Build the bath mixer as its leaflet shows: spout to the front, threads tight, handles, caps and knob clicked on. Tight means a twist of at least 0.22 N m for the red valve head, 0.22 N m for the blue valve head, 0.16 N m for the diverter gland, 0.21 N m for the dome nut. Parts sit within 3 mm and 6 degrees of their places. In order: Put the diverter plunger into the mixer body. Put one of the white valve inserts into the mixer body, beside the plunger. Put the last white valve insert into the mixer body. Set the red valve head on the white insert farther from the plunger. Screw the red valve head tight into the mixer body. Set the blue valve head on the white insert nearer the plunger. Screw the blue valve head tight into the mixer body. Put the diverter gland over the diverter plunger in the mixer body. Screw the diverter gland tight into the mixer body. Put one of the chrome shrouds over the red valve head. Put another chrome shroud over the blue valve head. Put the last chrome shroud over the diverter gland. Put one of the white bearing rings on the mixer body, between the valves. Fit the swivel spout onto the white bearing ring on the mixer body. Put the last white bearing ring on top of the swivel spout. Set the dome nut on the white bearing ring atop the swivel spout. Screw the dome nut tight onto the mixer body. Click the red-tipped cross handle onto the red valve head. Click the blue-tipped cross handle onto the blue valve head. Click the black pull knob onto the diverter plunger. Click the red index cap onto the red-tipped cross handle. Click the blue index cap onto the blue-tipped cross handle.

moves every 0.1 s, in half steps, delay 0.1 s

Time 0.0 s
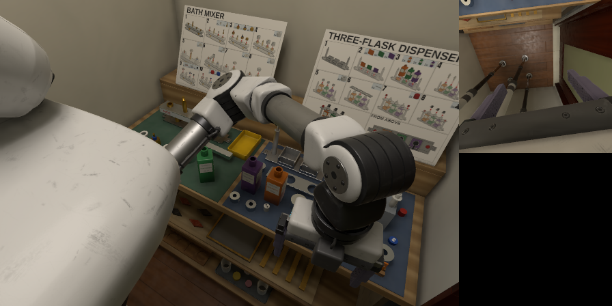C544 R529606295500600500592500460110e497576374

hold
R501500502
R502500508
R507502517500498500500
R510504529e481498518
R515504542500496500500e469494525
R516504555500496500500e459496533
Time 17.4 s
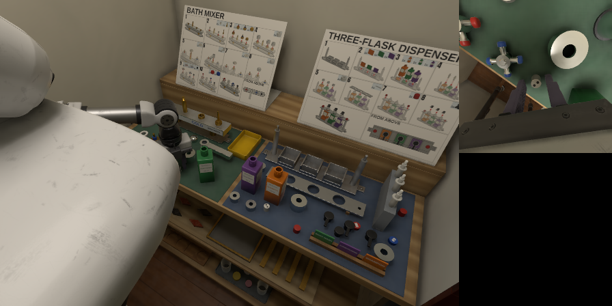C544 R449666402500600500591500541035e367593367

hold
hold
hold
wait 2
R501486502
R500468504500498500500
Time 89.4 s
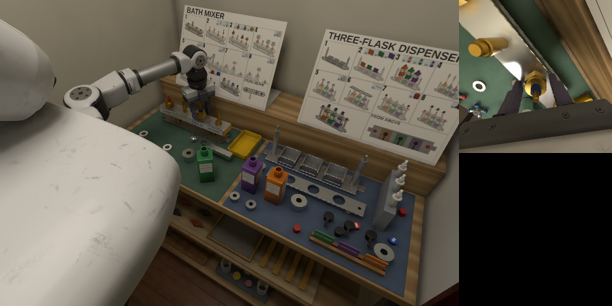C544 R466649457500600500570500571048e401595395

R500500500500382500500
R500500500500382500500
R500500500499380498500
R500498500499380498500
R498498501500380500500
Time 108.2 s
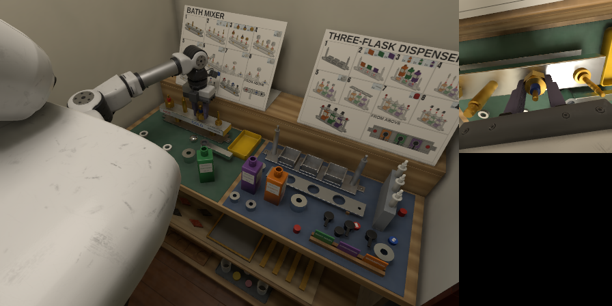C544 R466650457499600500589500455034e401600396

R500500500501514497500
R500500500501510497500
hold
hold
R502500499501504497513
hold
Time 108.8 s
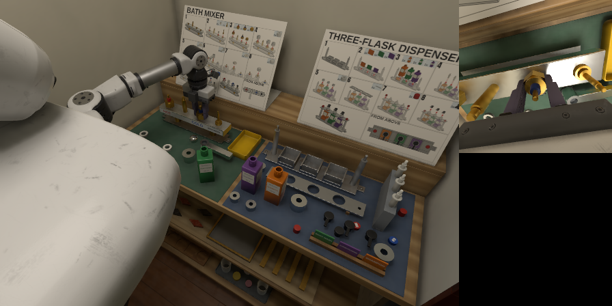C544 R466650457500600500586500449034e401600396

hold
hold
hold
hold
R498490501500500500500
R500474500
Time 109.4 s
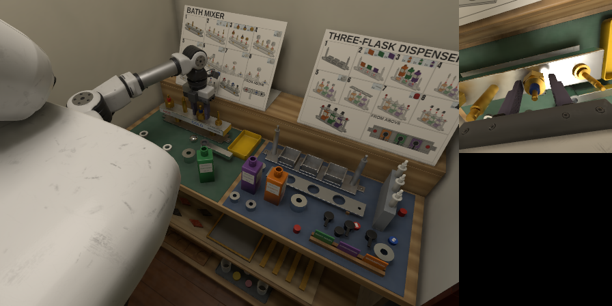C544 R466650457500600500586500448047e401601396

R500448500
R498422501
R487420498500492500503
R468440493500480500500
R437468488500464500500
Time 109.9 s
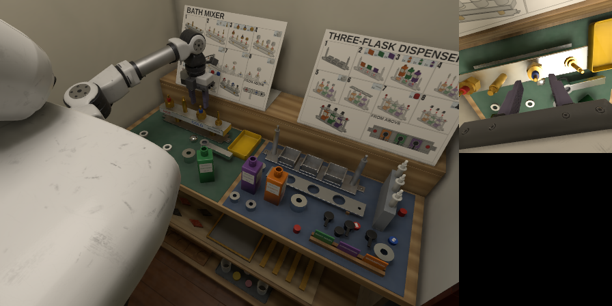C544 R464634457500600500588500452047e400592394

R409490484500446500500
R388508480500434500500
R378522478498428501500
R376534478497424499500
R375542476499424498503
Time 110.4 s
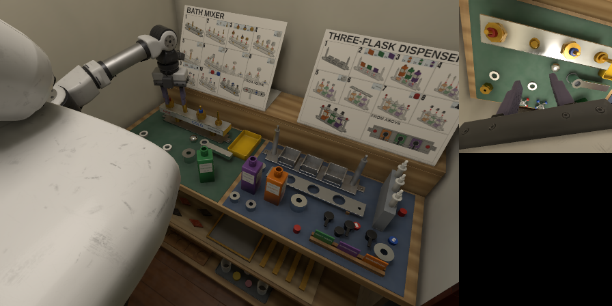C544 R438634452500600500600500505050e380592381

R375548476500424500500
R375552476498424501500
R380548477498428501500
R388540480500434500500
R409528484500446500500
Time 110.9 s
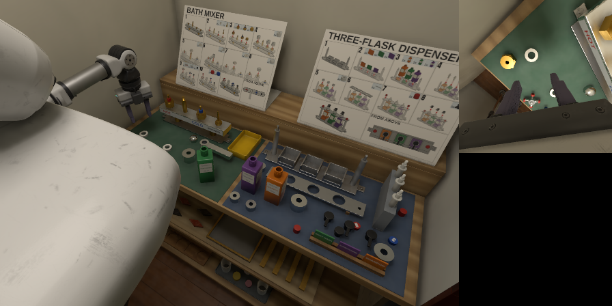C544 R405647445500600500574500567053e364597364

R438520490500464500500
R467510496500480500500
R487504498
hold
hold
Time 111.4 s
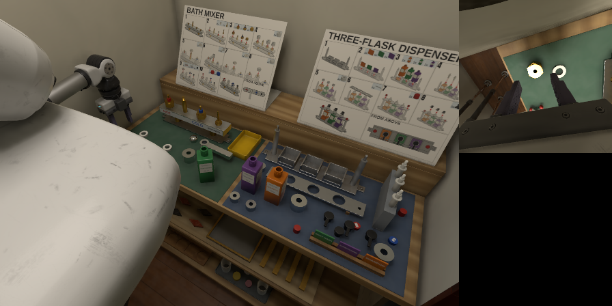C544 R394650443500600500556500583053e361598359

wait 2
R502508499
R502520499
R500538500500498500500
R500552500
R502558499
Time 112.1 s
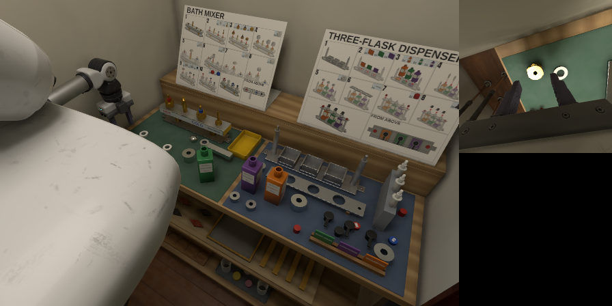C544 R394656443500600500556500583053e361602359

R502552499
R500536500
R498520501
R500508500
hold
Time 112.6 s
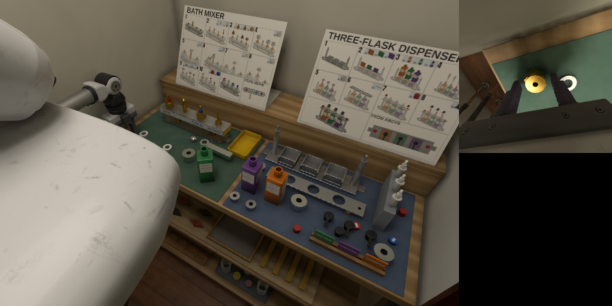C544 R394666443500600500556500583053e360606360

hold
R500500500
R500500500500500500470
hold
hold
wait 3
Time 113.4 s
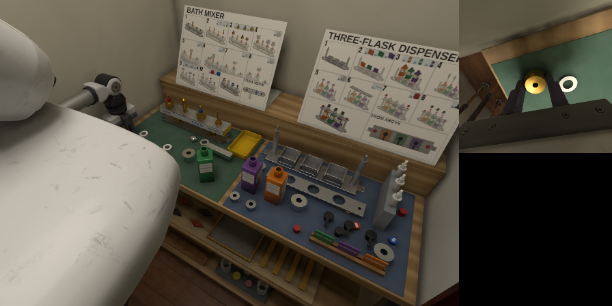C544 R394666443500600500556500583034e360606359

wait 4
R500486500
R504466500500496500500e503492505
R519432501500480500500e509474511
R540404502500460500500e516450516
R568382504498434501500
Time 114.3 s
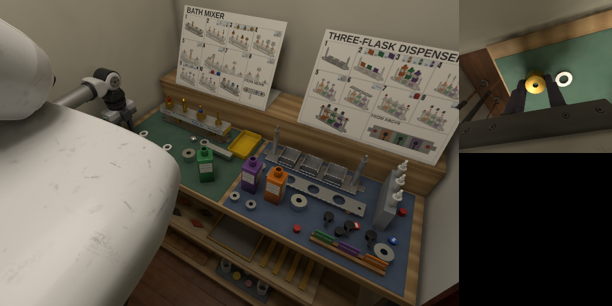C544 R397656443500600500547500588034e362600361

R590374503498414501500
R602388503500402500500
R607414505499394498500
R608448506499392498500
R609474504500392500500
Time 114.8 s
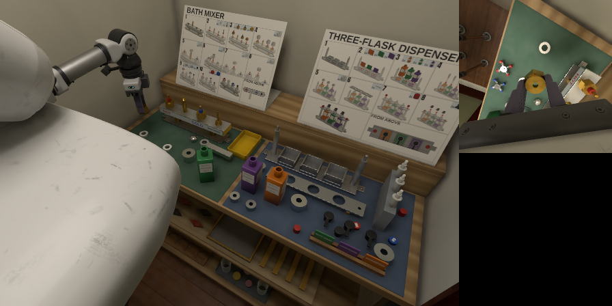C544 R421628444500600500466500594034e375582371

R609492504500392500500
R609498504502392499500e553488543
R607500505502392499500e553502548
R607500505499392498500e557512550
R607500505499392498500e566498545
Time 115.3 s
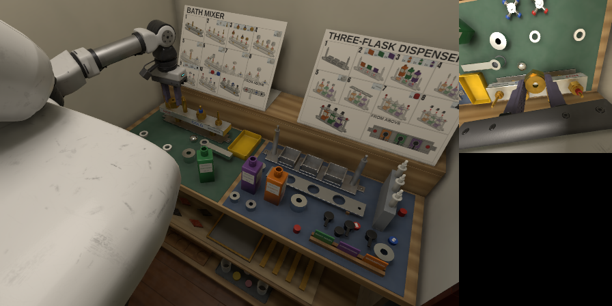C544 R450627446500600500403500524034e390578383

R607500505500394500500e569500543
R604500504500396500500e570504540
R599508502500402500500e571500535
R578526503500420500500e556500525
R555540503502444499500
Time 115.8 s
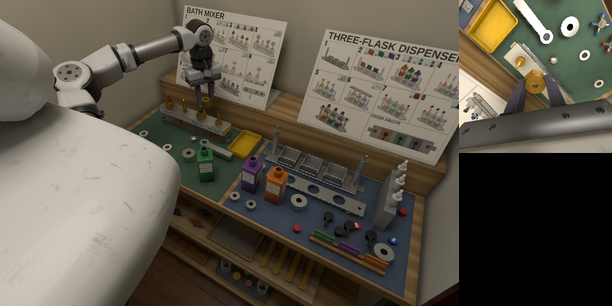C544 R477628447500600499422499437034e408578392

R529544502502468499500
R512536500
R502520499500498500500
hold
hold
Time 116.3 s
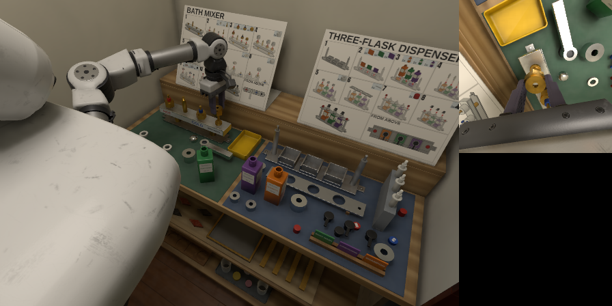C544 R483637447500600500436500423034e410580394

R500500500
R500504500
R502508499
R502510499
R500510500
R500510500
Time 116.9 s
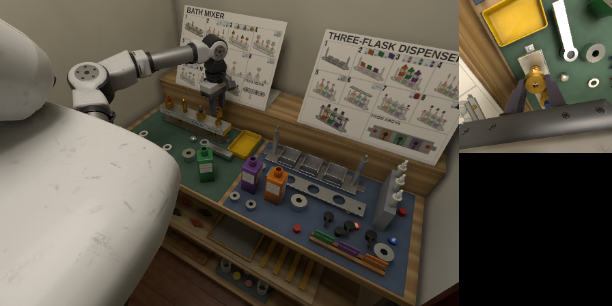C544 R483638447500600500436500423034e410581394

R500512500
R500512500
R500510500
R500510500
R500510500
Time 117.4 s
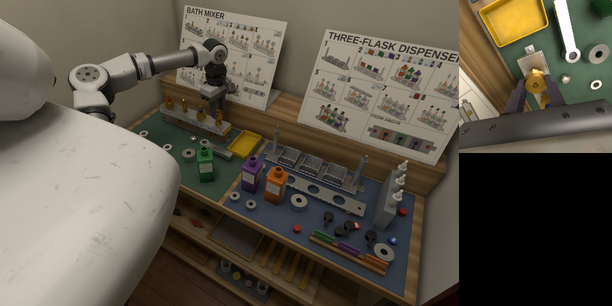C544 R483641447500600500436500423034e410582395

R500510500
R500510500
R500510500
R500510500
R500512500
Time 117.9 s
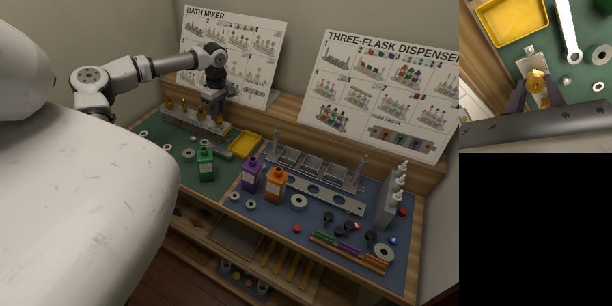C544 R483644447500600500436500423034e409584395

R500512500
R500510500
R500510500
hold
hold
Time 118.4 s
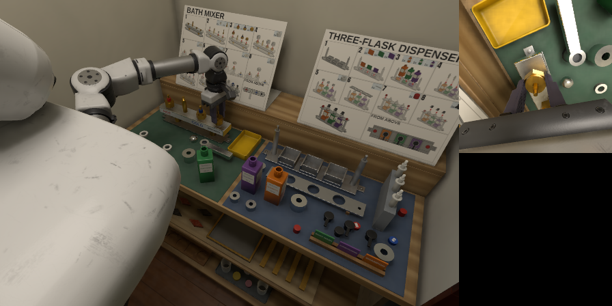C544 R483647447500600500436500423034e409585396

R499502498500548500500
R499500498500596500500
R500500500500618500500
R500500500500622500500
R500500500502622499500
